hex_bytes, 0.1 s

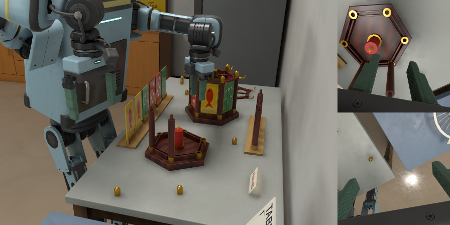R -172 318 736, 0 100 0, -54 0 -84, 110. L 101 439 1110, 0 100 -1, 48 0 -88, 42. Base. Camera 690, 0 42 91, 100 0 0

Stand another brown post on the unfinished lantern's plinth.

80080080080080080000095A7D380C8098037D09DF800800800
